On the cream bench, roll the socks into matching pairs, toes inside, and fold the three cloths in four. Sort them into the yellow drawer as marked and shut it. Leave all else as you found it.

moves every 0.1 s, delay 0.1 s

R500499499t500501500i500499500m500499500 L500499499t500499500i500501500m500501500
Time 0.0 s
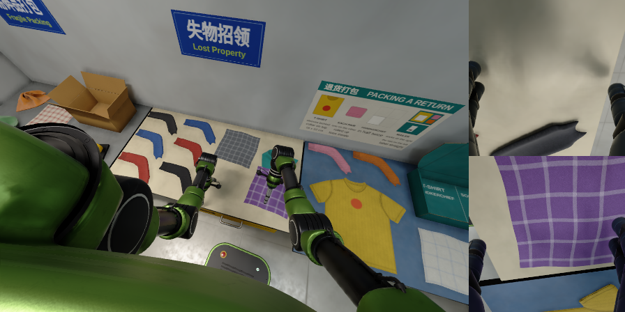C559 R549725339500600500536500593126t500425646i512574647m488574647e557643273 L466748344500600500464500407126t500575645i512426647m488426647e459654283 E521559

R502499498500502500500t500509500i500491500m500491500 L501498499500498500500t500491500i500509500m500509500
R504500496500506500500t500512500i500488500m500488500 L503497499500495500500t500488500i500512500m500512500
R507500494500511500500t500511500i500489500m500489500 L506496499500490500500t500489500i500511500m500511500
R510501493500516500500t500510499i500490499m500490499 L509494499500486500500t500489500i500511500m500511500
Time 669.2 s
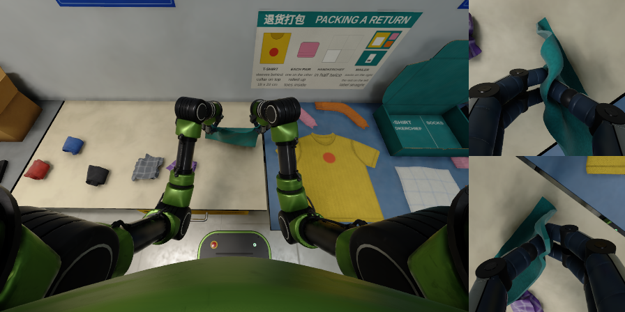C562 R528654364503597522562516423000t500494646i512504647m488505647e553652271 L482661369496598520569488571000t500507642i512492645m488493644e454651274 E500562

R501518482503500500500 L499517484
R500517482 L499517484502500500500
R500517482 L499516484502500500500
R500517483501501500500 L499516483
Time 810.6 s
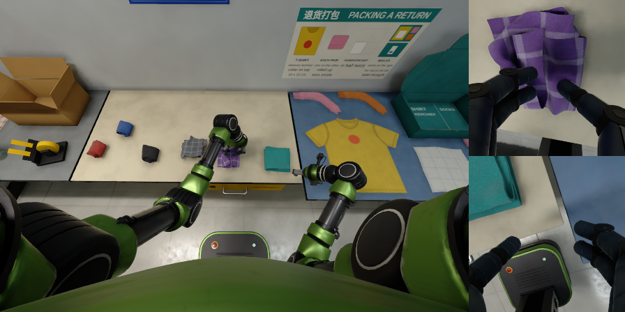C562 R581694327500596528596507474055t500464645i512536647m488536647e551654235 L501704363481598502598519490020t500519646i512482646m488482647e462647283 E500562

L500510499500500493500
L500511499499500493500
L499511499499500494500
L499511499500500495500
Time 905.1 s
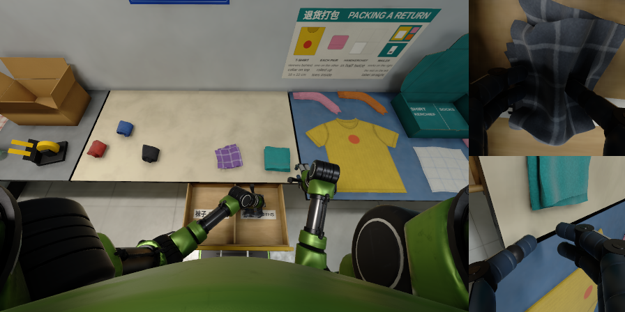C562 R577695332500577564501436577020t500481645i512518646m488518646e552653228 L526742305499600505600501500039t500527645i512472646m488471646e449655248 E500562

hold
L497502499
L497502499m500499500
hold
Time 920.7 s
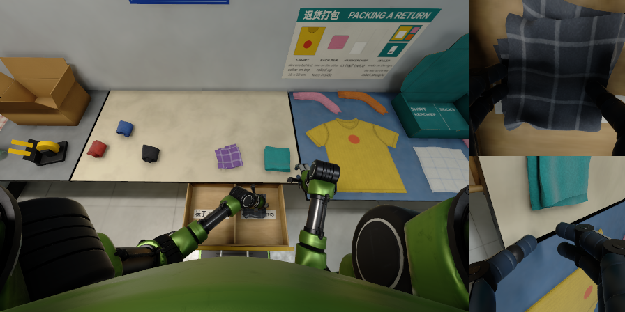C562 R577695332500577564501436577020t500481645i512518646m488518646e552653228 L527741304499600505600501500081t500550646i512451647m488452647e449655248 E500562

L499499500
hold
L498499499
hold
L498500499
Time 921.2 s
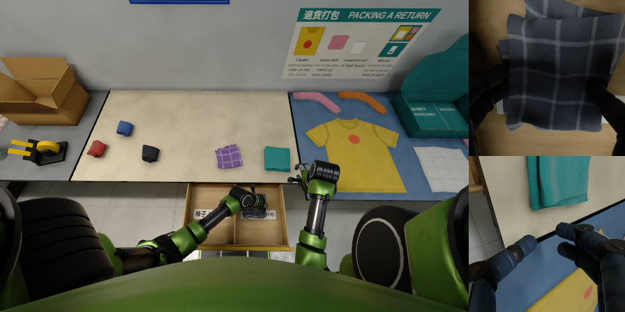C562 R577695332500577564501436577020t500481645i512518646m488518646e552653228 L526741304499600505600501500081t500550646i512451647m488452647e449655248 E500562

hold
hold
L499500499
L498499499
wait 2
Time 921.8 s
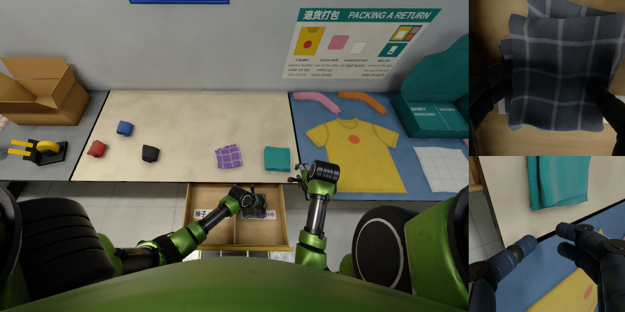C562 R577695332500577564501436577020t500481645i512518646m488518646e552653228 L526741304499600505600501500081t500550646i512451647m488452647e448655248 E500562

L499500500
hold
L499500499
L499499499
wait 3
L500492499t500498500i500501500m500501500
L500484498t500493500i500505500m500505500
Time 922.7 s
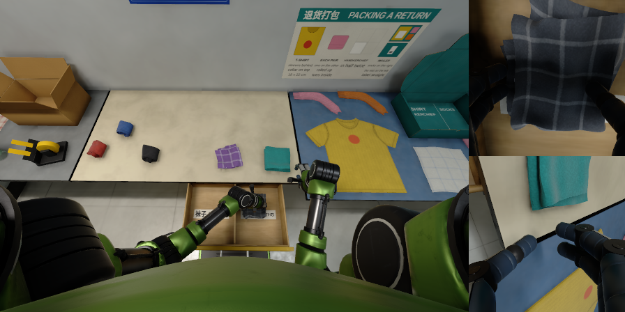C562 R577695332500577564501436577020t500481645i512518646m488518646e553653228 L525741304499600505600501500081t500550646i512451647m488452647e448655248 E500562

L499472498t500498500i500502500m500502500
L498464498i500501500m500500499
L498458499t500503500i500498500m500498500
L497457500
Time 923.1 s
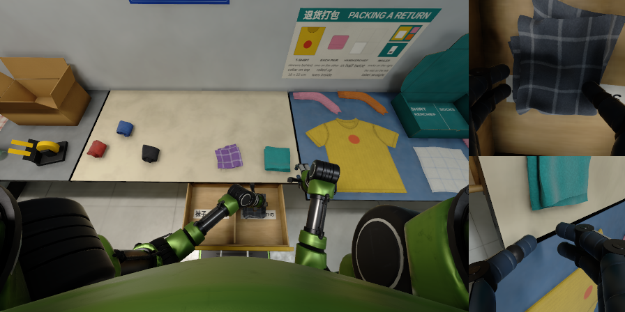C562 R577695332500577564501436577020t500481645i512518646m488518646e552653228 L525732304499600505600501500075t500547646i512454647m488454647e446655246 E500562

L497456501i500499500m500499500
L496457502
L496457503
L495458505
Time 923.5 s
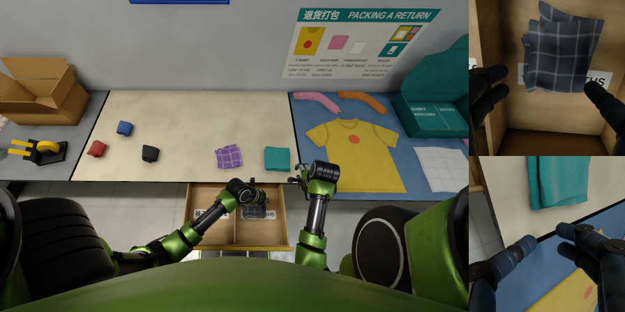C562 R577695332500577564501436577020t500481645i512518646m488518646e553653228 L524717305499600505600501500079t500549646i512453647m488453647e444655244 E500562

L492463512500499500500
L488469521500498500500
L484480529499497501500
L482488535499496501500
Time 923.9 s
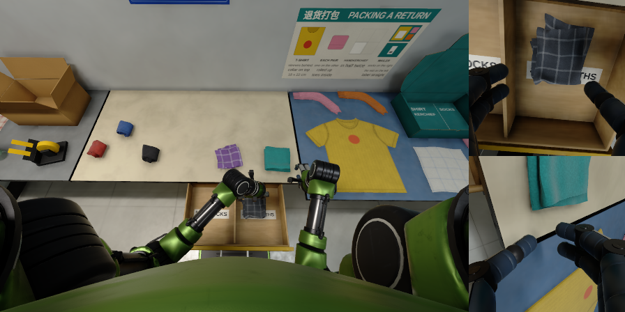C562 R577695332500577564501436577020t500481645i512518646m488518646e553653228 L522704309500600505600500501079t500549646i512453647m488453647e444655244 E500562

L482494538498496501500
L481496538499496500500
L481496538499496500500
L481496538499495500500
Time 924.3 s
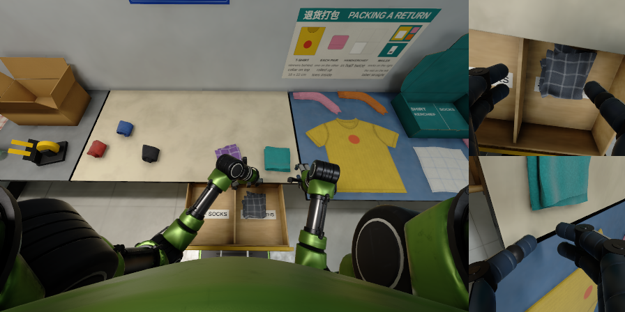C562 R577695332500577564501436577020t500481645i512518646m488518646e552653228 L515701321499600503600501506079t500549646i512453647m488453647e449655249 E500562

R499499499 L481496538499495500500
L481496538499496500500
L481496538500496501500
L480496538500496501500
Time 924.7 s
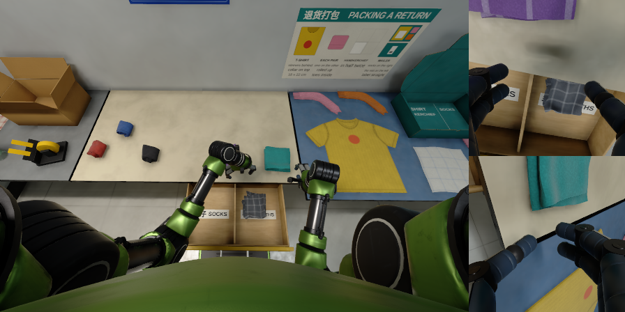C562 R576695332500577564501436577020t500481645i512518646m488518646e553653228 L509700335499600501599501511079t500549646i512453647m488453647e453655257 E500562

L481498538500496500500
L481500538499497500500
L481504538
L482506537
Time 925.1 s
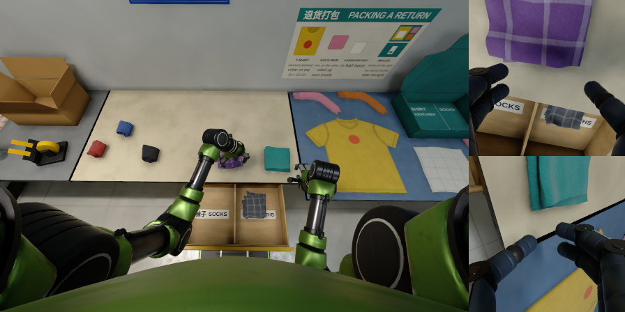C562 R576695332500577564501436577020t500481645i512518646m488518646e553653227 L502699349499600500599501516079t500549646i512453647m488453647e455653266 E500562

L484506531
L488505523
L493503513
hold
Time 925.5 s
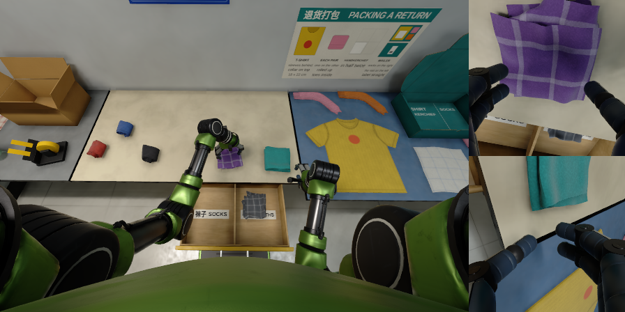C562 R576695332500577564501436577020t500481645i512518646m488518646e553653227 L497701360499600499599501516079t500549646i512453647m488453647e456651275 E500562

hold
hold
hold
hold
R496500497500503502500t500491500i500509500m500509500
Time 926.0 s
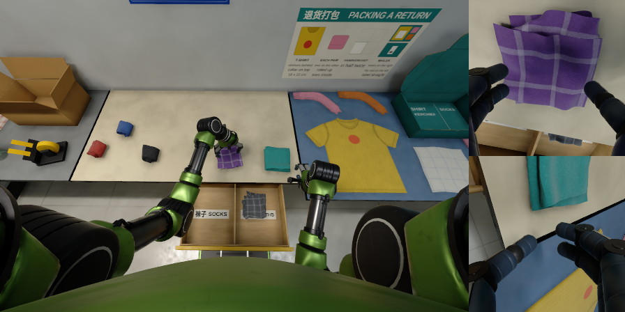C562 R576695332500577564501436577020t500481645i512518646m488518646e552653227 L496702362499600500599502516079t500549646i512453647m488453647e456650276 E500562

R492501494500506504500t500483500i500518500m500517500
R486502490500511507500t500476500i500525500m500524500 L499499499
R482503487500514508500t500480500i500521500m500521500
R479503486500517510500t500487500
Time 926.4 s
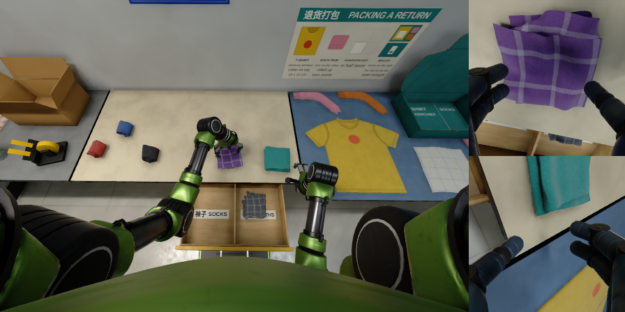C562 R573696330502577564511436576056t500463646i512536647m488536647e552653225 L496702362498600500599502516079t500549646i512453647m488453647e456650276 E500562

R478503485500517511500
R478503485500518511500
R478503485500517511500
R477503485500517511500
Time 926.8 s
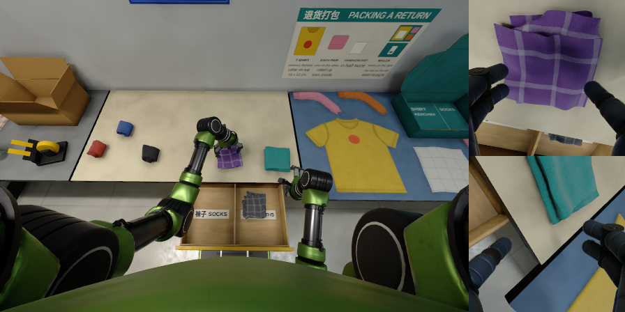C562 R566697325506577563535439571074t500454646i512545647m488545647e553651219 L496702362498600500599502516079t500549646i512453647m488453647e456650276 E500562

R478503485500517511500
R478504485500518511500
R478503485500518511500
R478503485500517511500
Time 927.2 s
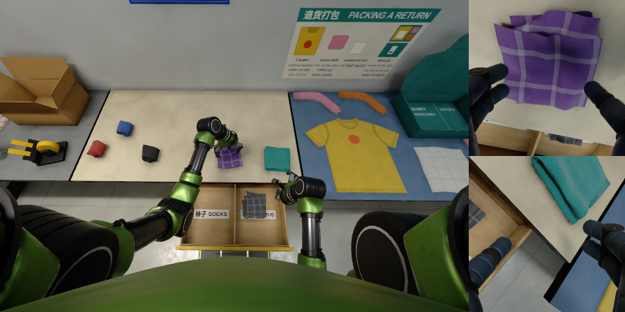C562 R558699320510579561557445561074t500454646i512545647m488545647e554649212 L496702362498600500599502516079t500549646i512453647m488453647e456650277 E500562

R478503485500517511500
R478504485500517511500
R478504485500517511500
R478503485500517511500
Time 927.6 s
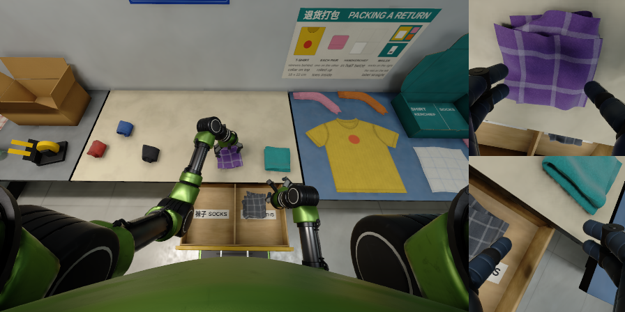C562 R551700315512580559575454547074t500454646i512545647m488545647e559646205 L496702362498600500599502516079t500549646i512453647m488453647e456650277 E500562

R479503485500517511500
R479503486500518511500
R479505486500517511500
R480506488501517511500
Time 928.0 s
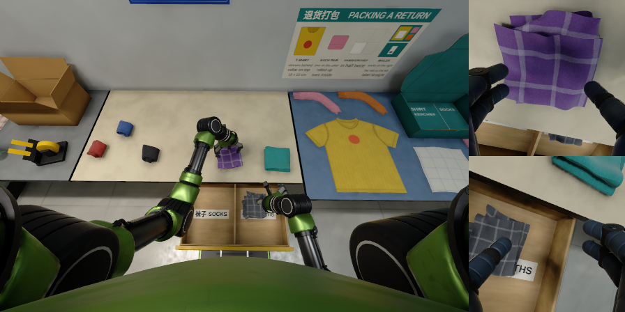C562 R543701310515582555589465529074t500454646i512545647m488545647e566643200 L496702362498600500599502516079t500549646i512453647m488453647e456650277 E500562

R481509489501517511500
R481516490500516510500
R480524491500515510500
R481532495500513508500
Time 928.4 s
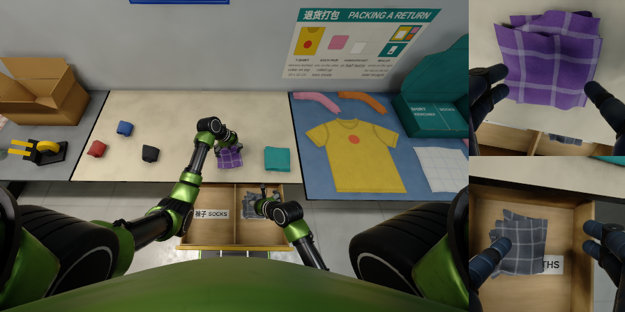C562 R536706307515584552597477509074t500454646i512545647m488545647e576641200 L496702362498600500599502516079t500549646i512453647m488453647e456650277 E500562

R483539499500512507500
R485543501500511507500
R486544502501510507500
R489537501501508506500
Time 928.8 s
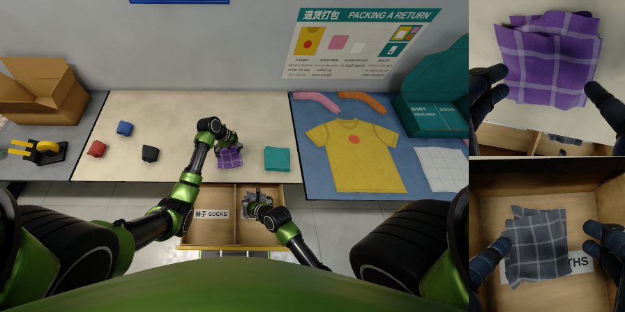C562 R531720307516585550599485494074t500454646i512545647m488545647e582643207 L496702362498600500599502516079t500549646i512453647m488453647e456650277 E500562

R492528501500506504500
R495516500
R497507500500502501500
R499502499
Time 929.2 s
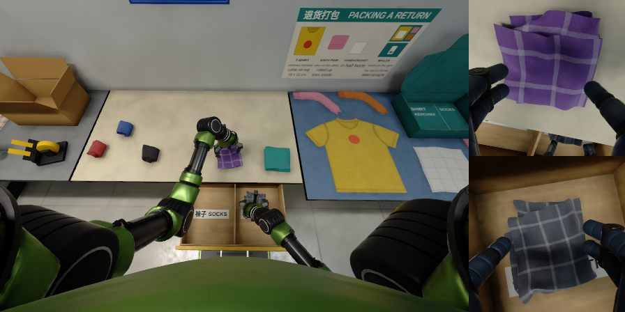C562 R528729307515586549599490487074t500454646i512545647m488545647e582646212 L496702362498600500599502516079t500549646i512453647m488453647e456650277 E500562

hold
hold
R499501500500498500500
R499502502501496500500
R499504503501493500500
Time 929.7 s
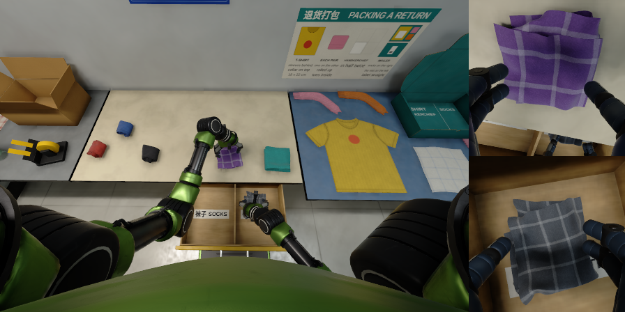C562 R528730307515586549599490487074t500454646i512545647m488545647e582646212 L496702362498600500599502516079t500549646i512453647m488453647e456650277 E500562

R499506504501491500500
R499507504501490500500
R498508505501489500500
R498507505501489500500
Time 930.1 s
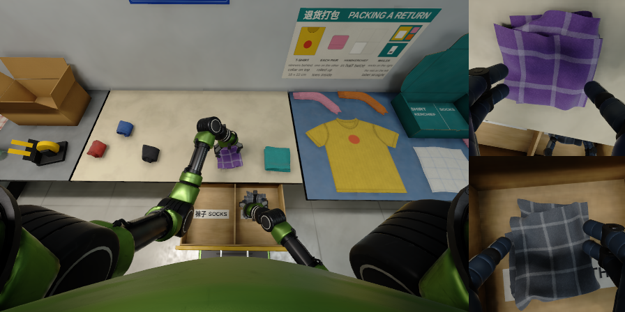C562 R528732309510585551599490497074t500454646i512545647m488545647e578646211 L496702362498600500599502516079t500549646i512453647m488453647e456650277 E500562

R498507505502489500500
R499507504502490500500
R499508503502490500500
R498510502501493500500
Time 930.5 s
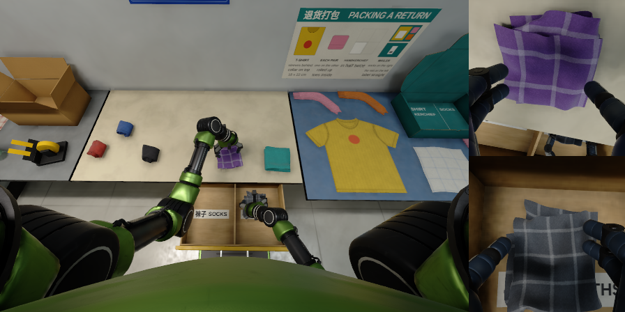C562 R527734311503584554599490510074t500454646i512545647m488545647e573647212 L496702362498600500599502516079t500549646i512453647m488453647e456650277 E500562

R498512502
R499512501
R499509500
R499505499
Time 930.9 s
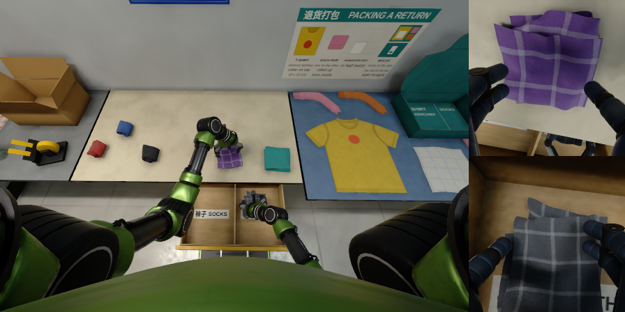C562 R526739312500584555598490516074t500454646i512545647m488545647e571648213 L496702362498600500599502516079t500549646i512453647m488453647e456650277 E500562

hold
hold
hold
hold
R500500500
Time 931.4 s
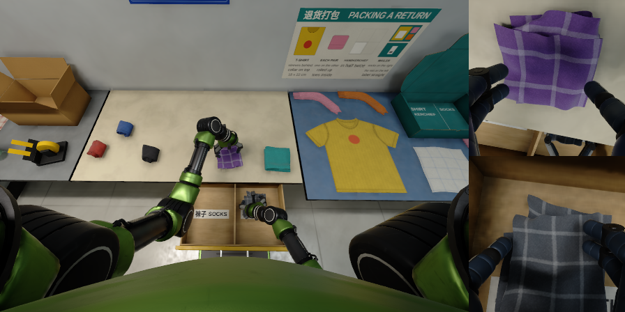C562 R526740312500584555598490516074t500454646i512545647m488545647e571649214 L496702362498600500599502516079t500549646i512453647m488453647e456650277 E500562

R500501500
R500502500
R500502499
R500502499
R500502499
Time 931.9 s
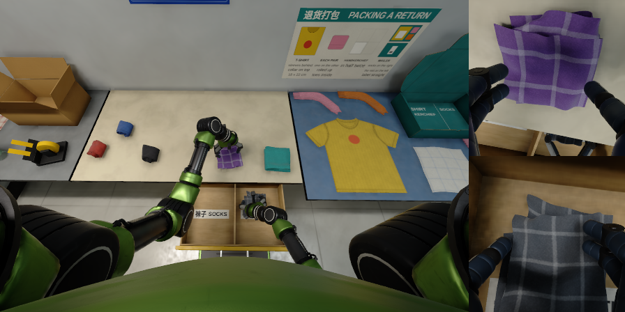C562 R526741312500584555598490516074t500454646i512545647m488545647e571649214 L496702362498600500599502516079t500549646i512453647m488453647e456650277 E500562

hold
hold
R500499499
R500497499
R503497499500500500500
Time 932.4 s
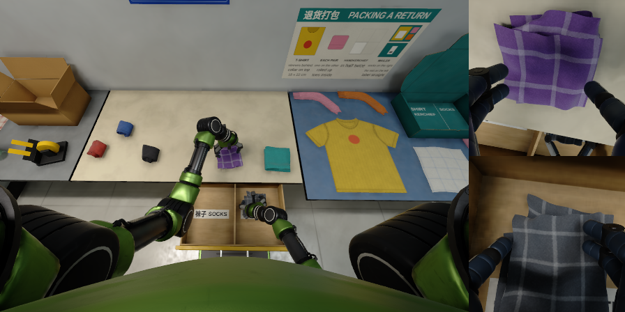C562 R526741312500584555598490516074t500454646i512545647m488545647e570649215 L496702362498600500599502516079t500549646i512453647m488453647e456650277 E500562

R505497499500499501500
R504500499
R502501499500500501500
hold
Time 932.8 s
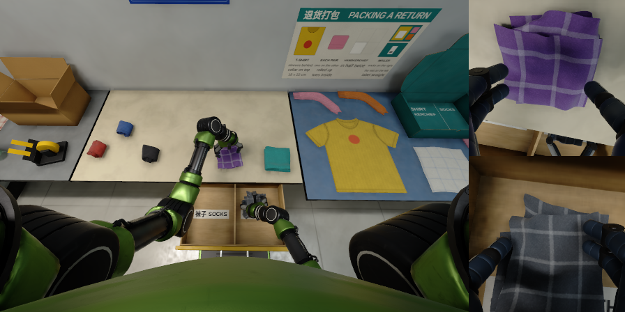C562 R527740312499584555598491517074t500454646i512545647m488545647e569649213 L496702362498600500599502516079t500549646i512453647m488453647e456650277 E500562

hold
hold
R500501499
hold
R500502499
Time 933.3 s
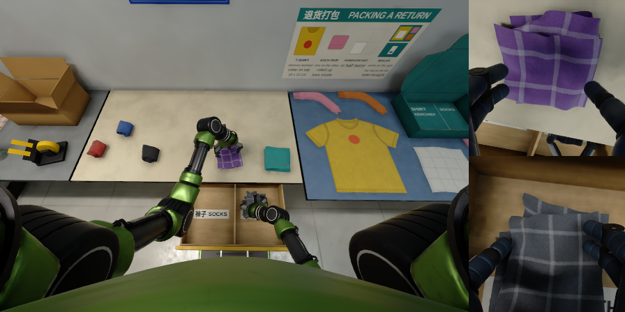C562 R528741312498584554598491516074t500454646i512545647m488545647e569649213 L496702362498600500599502516079t500549646i512453647m488453647e456650277 E500562

R500502499
R500503499
hold
hold
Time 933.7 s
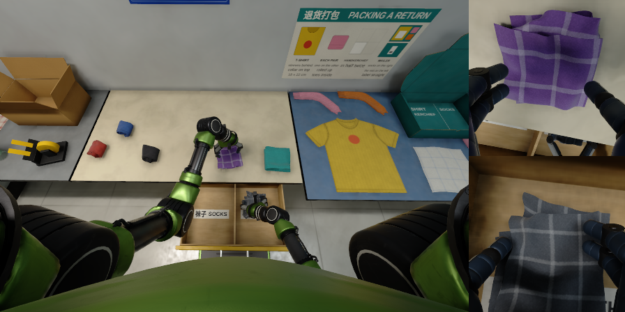C562 R528741312498584555598492516074t500454645i512545647m488545647e569649214 L496702362498600500599502516079t500549646i512453647m488453647e456650277 E500562

hold
R500503500t500499500
R501502502500502500500
R501502504
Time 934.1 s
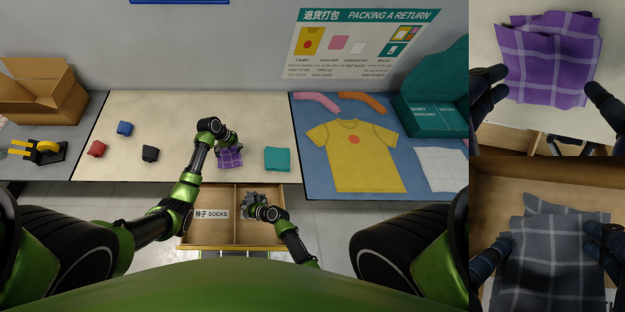C562 R527741312497584554598492516074t500454645i512545647m488545647e569649214 L496702362498600500599502516079t500549646i512453647m488453647e456650277 E500562

R501501505501503500500t500499500
R500501504501503499500
R500501504501504499500
R500501504501503500500
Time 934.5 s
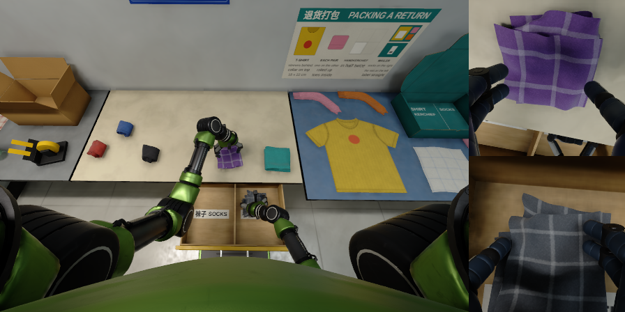C562 R528741313499583555599493513075t500453645i512545647m488545647e568649214 L496702362499600500599502516079t500549646i512453647m488453647e456650277 E500562

R500501504502503500500
R500501504502503500500t500500501
R500501504501503499500
R500501504501503499500
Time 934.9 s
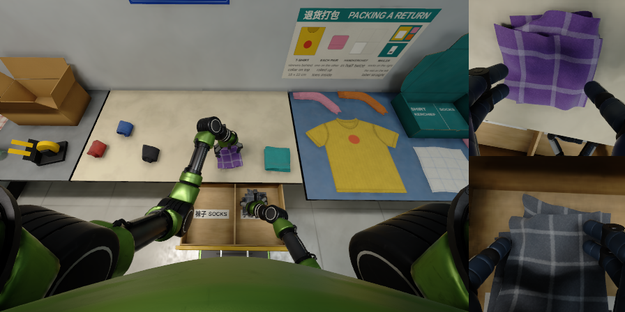C562 R528741315501583557599493509075t500453645i512545647m488546646e569649215 L496702362498600500599502516079t500549646i512453647m488453647e456650277 E500562

R500501502
Rt500501500
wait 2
R500501501
R501502502501502500500t500501500
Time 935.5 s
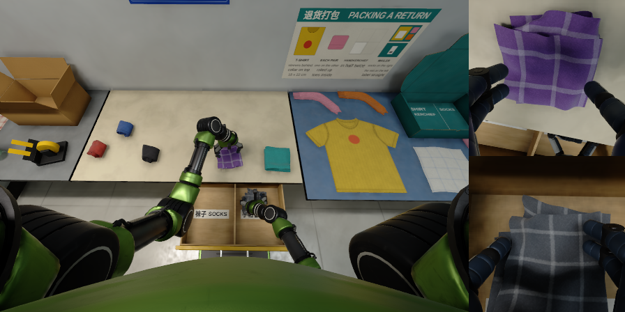C562 R528741316502582557599493507075t500453646i512545647m488546647e569649216 L496702362498600500599502516079t500549646i512453647m488453647e456650277 E500562

R501502503502503500500
R501501504502504499500t500501500
R500501504
R500501504501503499500t500501500
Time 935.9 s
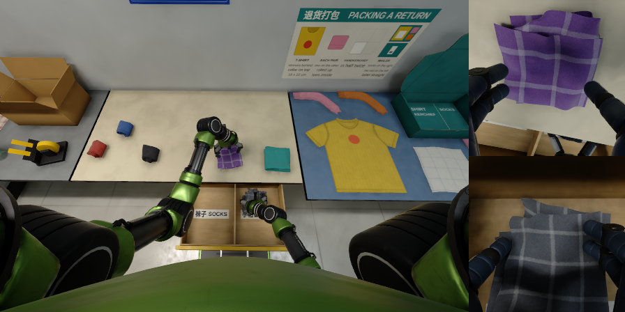C562 R528741317504581558600493504075t500453645i512545647m488546646e570650216 L496702362499600500599502516079t500549646i512453647m488453647e456650277 E500562

R500501504501503500500
R500501504501503500500
R500501504501503499500
R500501504502503499500
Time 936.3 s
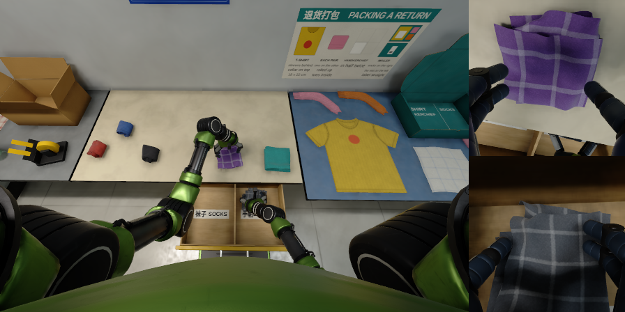C562 R528741318505581559600493501074t500454645i512545647m488546646e570650217 L496702362498600500599502516079t500549646i512453647m488453647e456650277 E500562

R500501503502503499500
R500501503501503500500
R500501504501503500500
R501501504501503499500
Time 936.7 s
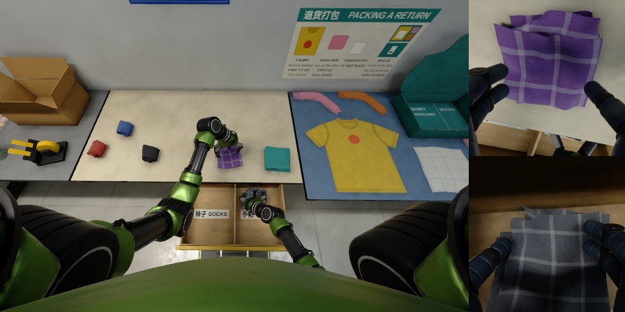C562 R528741320508580560600492497074t500454645i512545647m488546647e570650218 L496702362498600500599502516079t500549646i512453647m488453647e456650277 E500562

R500501503501503499500
hold
hold
Rt500499501
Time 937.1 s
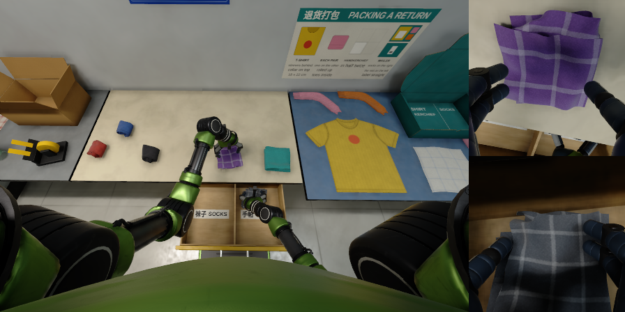C562 R528741321510579560600492494074t500454645i512545647m488546647e571651219 L496702362498600500599502516079t500549646i512453647m488453647e456650277 E500562

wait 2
R501494499t500499500 L500501499t500496500i500505500m500505500
R502486498 L500502499
R504474493 L500503499t500495500m500505500
R506467487 L500502499t500496500i500503500m500503500
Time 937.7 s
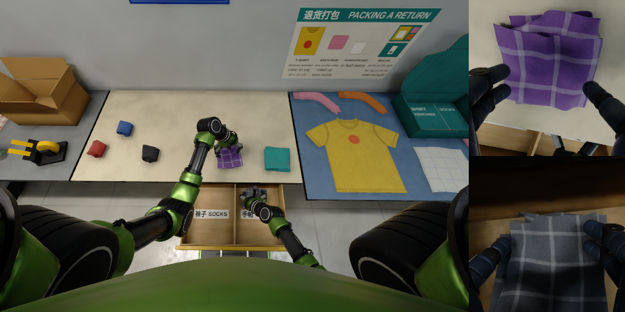C562 R528739321510579560599492494075t500453646i512545647m488546647e571650218 L496702362498600500599502516073t500546646i512456647m488455647e456650276 E500562

R507463482 L500502499t500488499i500509500m500509500
R508462480 L500502499t500497500i500503500m500503500
R510461484498500500500 L500503499t500502500i500499500m500499500
R512460488495500501500 L500503499
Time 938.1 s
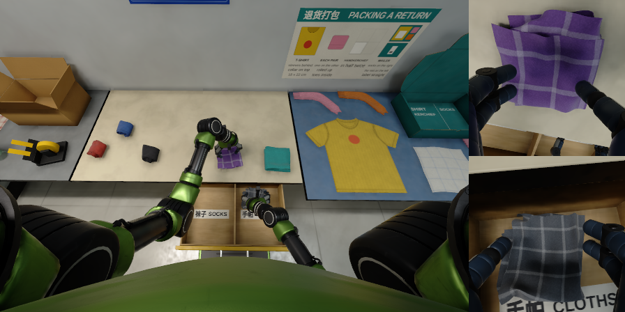C562 R531727316510579560599492494075t500453646i512545647m488546647e575646209 L496703362498600500599502516059t500538645i512462647m488462647e456650277 E500562

R513459495492500501500 L500503499
R514459499490500501500 L500503499
R515459503489500501500 L500503499
R516460505488500501500 L500502499
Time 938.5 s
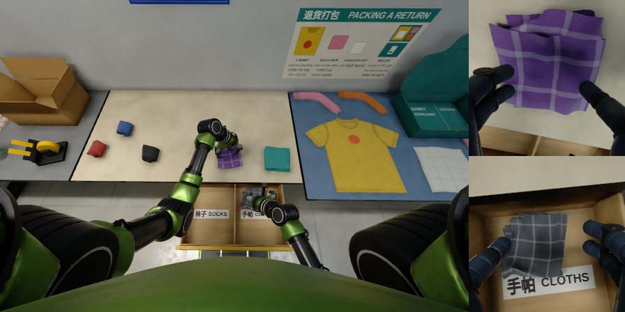C562 R535713313509584554600493495075t500453646i512545647m488546647e571643202 L496704362498600500599502516067t500543646i512458647m488458647e456650277 E500562

R518465511488500501500 L500502499
R520472519489500501500 L500503499
R521481528490500501500 L500503499
R521489534491500502500 L500503499
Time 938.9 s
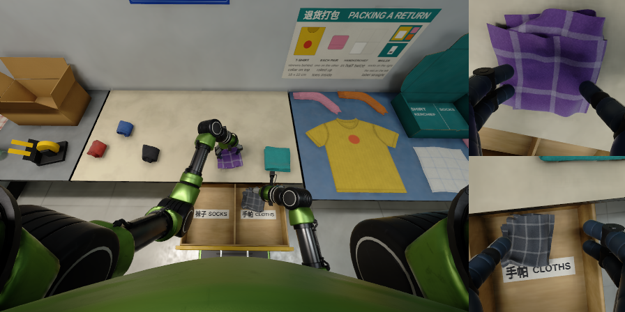C562 R541701316507591541600494496075t500453646i512545647m488546647e561646207 L496705362498600500599502516068t500543646i512458647m488458647e456650277 E500562

R521494537492500501500 L500502499
R520496538492499501500 L500502499
R520497538492499501500 L500502499
R520496538492500501500 L500503499
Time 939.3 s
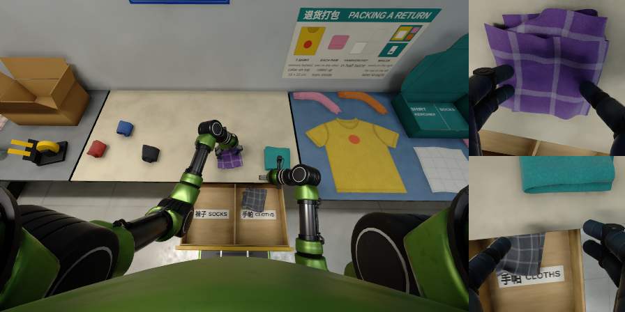C562 R549698328505595532600495497075t500453646i512545647m488546647e556653224 L496707362498600500599502516068t500543646i512458647m488458647e456650276 E500562

R521496538492500501500 L500503499
R520496538493500501500 L500503499
R520496538493500501500 L500503499
R519496537493500501500 L500503499
